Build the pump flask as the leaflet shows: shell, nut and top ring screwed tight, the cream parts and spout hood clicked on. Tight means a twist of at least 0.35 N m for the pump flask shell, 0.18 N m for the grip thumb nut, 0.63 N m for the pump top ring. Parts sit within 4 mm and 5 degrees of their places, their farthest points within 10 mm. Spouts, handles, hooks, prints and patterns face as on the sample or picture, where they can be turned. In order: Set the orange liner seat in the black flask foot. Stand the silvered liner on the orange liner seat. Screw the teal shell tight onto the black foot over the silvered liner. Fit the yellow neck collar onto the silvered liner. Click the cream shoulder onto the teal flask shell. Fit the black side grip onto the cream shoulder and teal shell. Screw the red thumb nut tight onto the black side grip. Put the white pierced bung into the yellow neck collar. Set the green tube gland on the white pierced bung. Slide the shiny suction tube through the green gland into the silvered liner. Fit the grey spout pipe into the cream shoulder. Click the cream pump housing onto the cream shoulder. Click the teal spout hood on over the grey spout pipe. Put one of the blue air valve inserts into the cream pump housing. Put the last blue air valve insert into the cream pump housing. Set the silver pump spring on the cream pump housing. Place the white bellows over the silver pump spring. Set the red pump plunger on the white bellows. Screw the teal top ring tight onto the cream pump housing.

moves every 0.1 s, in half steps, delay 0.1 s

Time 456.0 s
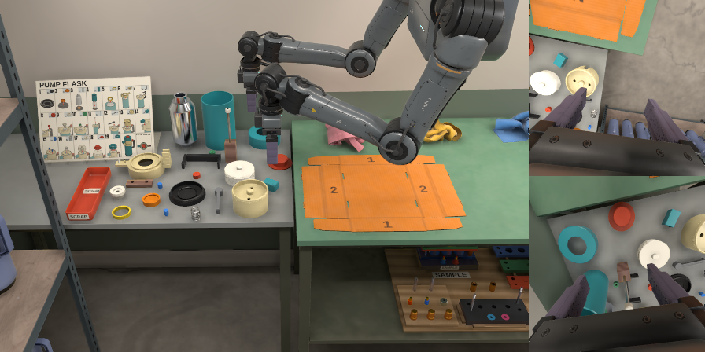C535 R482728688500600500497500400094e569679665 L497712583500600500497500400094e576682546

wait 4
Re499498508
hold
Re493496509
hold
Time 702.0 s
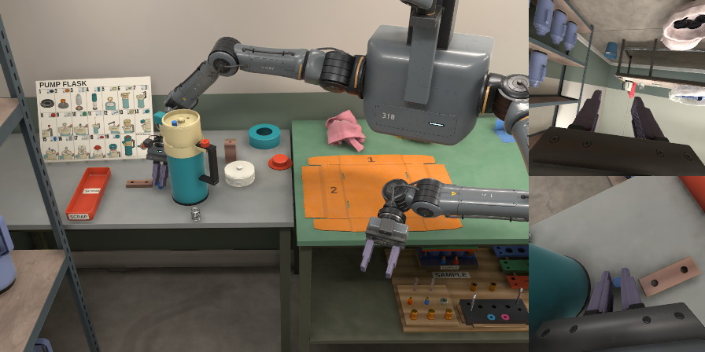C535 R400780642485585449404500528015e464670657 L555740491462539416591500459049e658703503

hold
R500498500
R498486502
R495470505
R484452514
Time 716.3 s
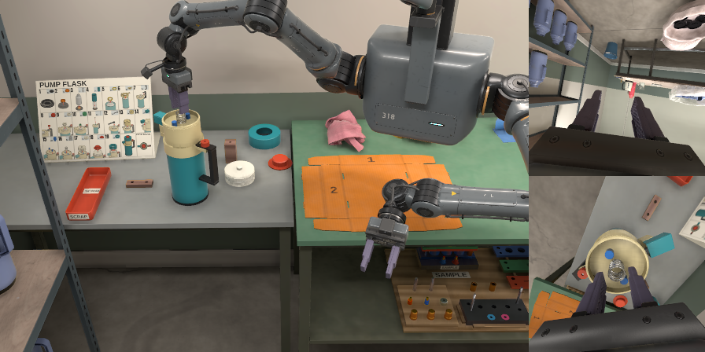C535 R428703635500600500440500580038e495616601 L555740491462539416591500459049e658703503

hold
hold
B500502496
B501509484
B503519468
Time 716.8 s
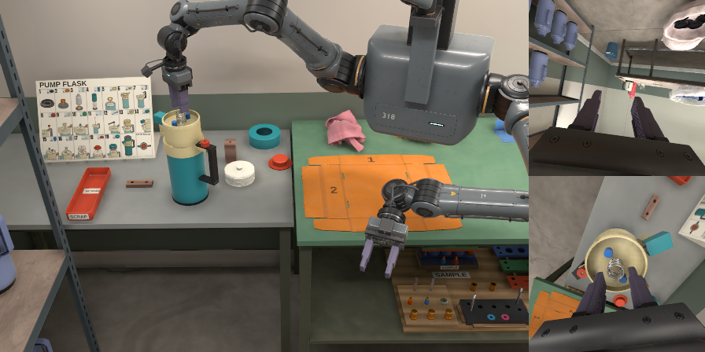C535 R429703638500600500441500581038e496616602 L554740492461539417590500457049e657703502

B505528454
B507534443
B508538436
B508539433
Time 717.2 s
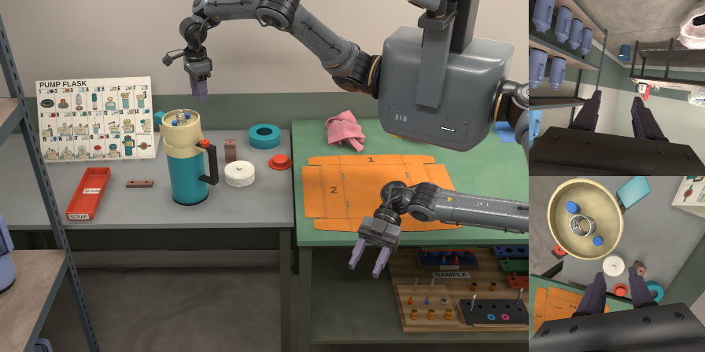C535 R447703659500600500456500590038e506616612 L545740493447539425582500443049e649703486

B507537436
B507533444
B505526455
B503518469
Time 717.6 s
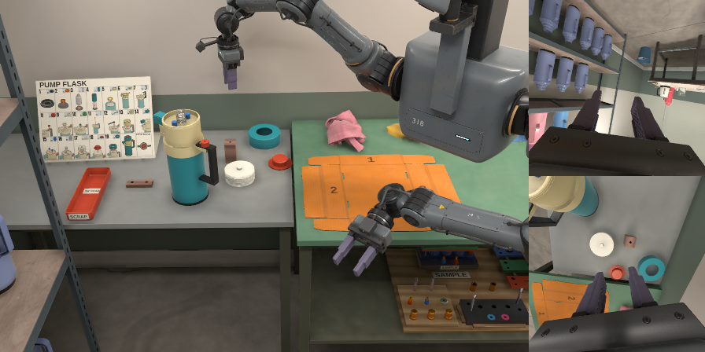C535 R469703677500600500472500596038e519616621 L537740496435539435571500429049e637703471

B502508485
hold
hold
hold
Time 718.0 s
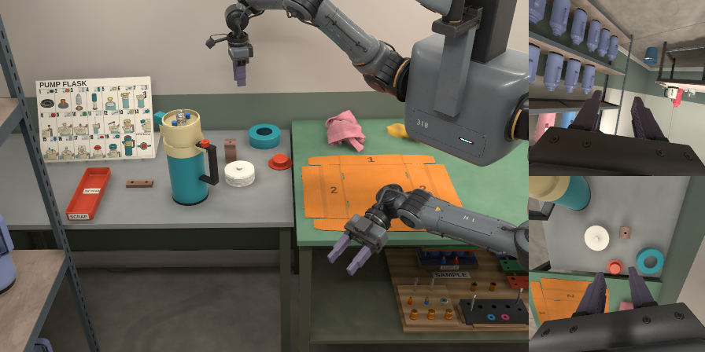C535 R472703679500600500475500597038e521616622 L534740498433539437569500427049e635703469

hold
hold
hold
R499516496500500500503
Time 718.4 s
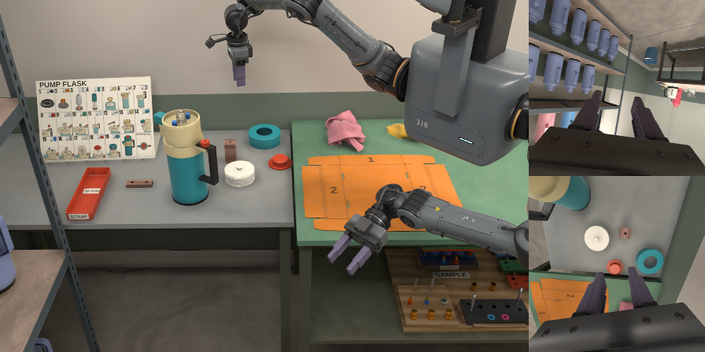C535 R472703679500600500475500597038e521616622 L535740498433539437569500427049e635703469

R498536488
R499558480
R495578473
R494596467
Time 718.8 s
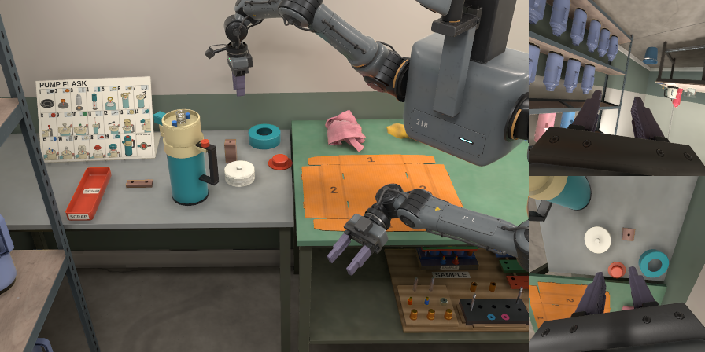C535 R471716675500600500475500597041e516622618 L535740497433539437569500427049e635703469

R495606463500502500500
R495610461
R495610463e472552482
R495610463e473554487
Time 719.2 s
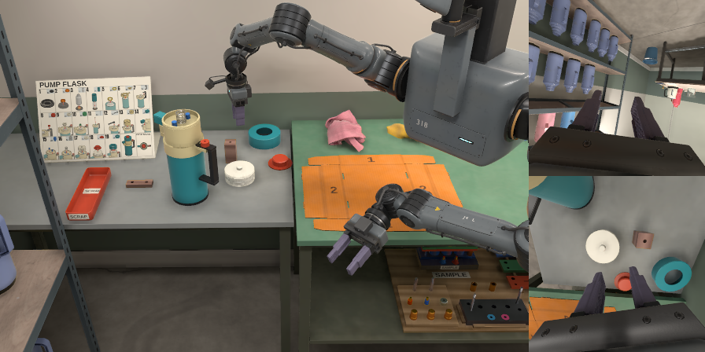C535 R470740667501600500476500597041e509634613 L535740497433539437569500427049e635703469

R495608463e475556487
R496596467500502502500
R495582473
R496558481
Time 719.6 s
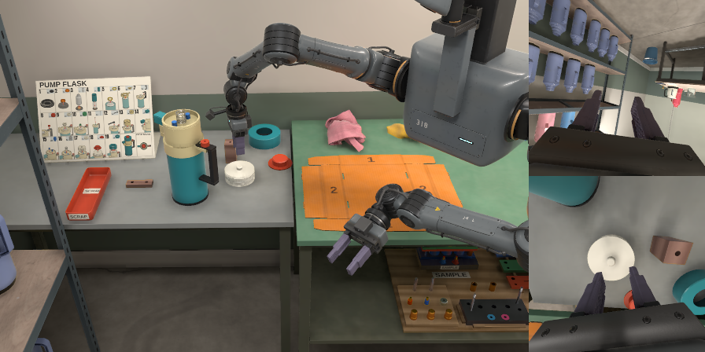C535 R469762659500600500477500597041e504647611 L535740497433539437569500427049e635703469

R498536488
R497518494
hold
R500498500
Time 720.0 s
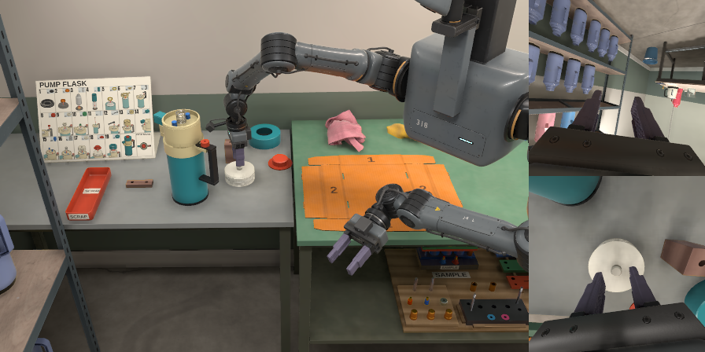C535 R469767658500600500477500597041e503650611 L535740498433539437569500427049e635703469

hold
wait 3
R498498500
hold
hold
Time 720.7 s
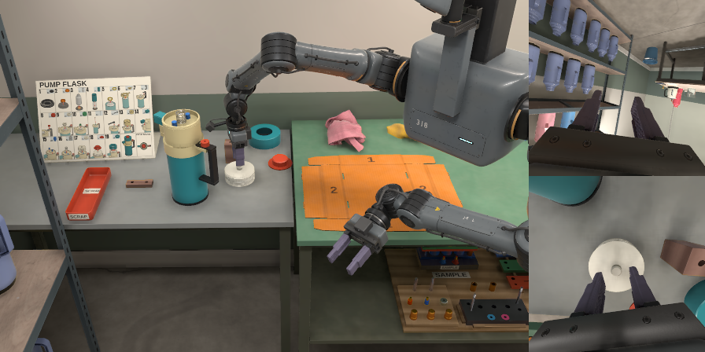C535 R468767658500600500477500597041e503650611 L535740497433539437569500427049e635703469

hold
R502514498
R502528498
R502534500
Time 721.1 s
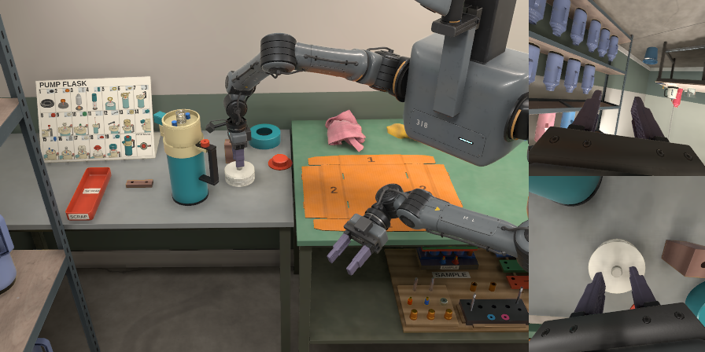C535 R469769657500600500477500597041e503650611 L535740498433539437569500427049e635703469

R502530500
R500516500
R500504500502500500500
hold
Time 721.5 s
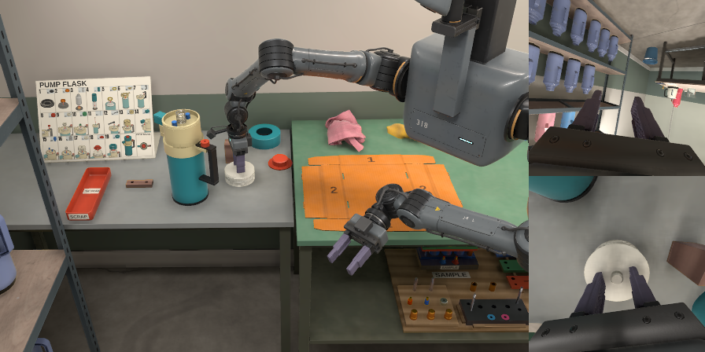C535 R469774657500600500477500597041e502655611 L535740498433539437569500427049e635703469

hold
R500500500500500500476
hold
hold
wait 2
